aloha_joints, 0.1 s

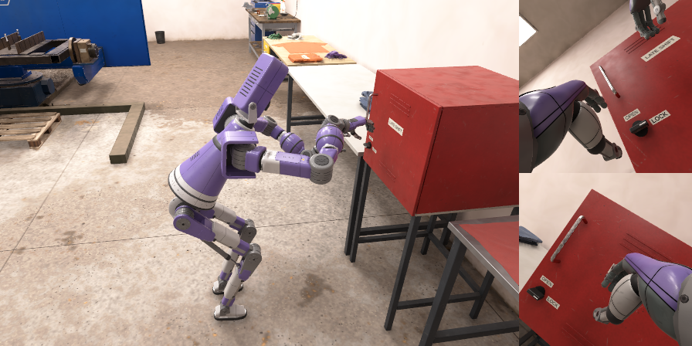R joints 121 30 -74 103 23 -62 67, 682 -2 1035, 62 17 -76, 74 19 65, 41, tips 15 19 124, 21 75 125, 4 75 125, -12 76 122. L joints 92 47 -89 91 110 69 -47, 686 209 886, 99 -1 -14, -14 0 -99, 74, tips 15 -2 124, 21 -92 126, 4 -92 125, -13 -92 122. Torso joints 289. Base. Camera -46 -1531 1742, 13 86 -50, 99 -15 0
[1.610, 0.829, -1.561, 1.590, 1.921, 1.211, -0.817, 0.77, 0.015, -0.002, 0.124, 0.021, -0.092, 0.126, 0.004, -0.092, 0.125, -0.013, -0.092, 0.122, 2.113, 0.530, -1.292, 1.793, 0.394, -1.089, 1.165, 0.43, 0.015, 0.019, 0.124, 0.021, 0.075, 0.125, 0.004, 0.075, 0.125, -0.012, 0.076, 0.122, 0.289, 0.000, 0.000, 0.000]

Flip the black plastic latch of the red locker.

[1.598, 0.877, -1.557, 1.668, 1.943, 1.207, -0.855, 0.82, 0.015, 0.000, 0.124, 0.021, -0.094, 0.126, 0.004, -0.094, 0.125, -0.013, -0.094, 0.122, 2.105, 0.580, -1.281, 1.866, 0.421, -1.139, 1.169, 0.54, 0.015, 0.012, 0.124, 0.021, 0.082, 0.125, 0.004, 0.082, 0.125, -0.012, 0.083, 0.122, 0.289, 0.000, 0.000, 0.000]
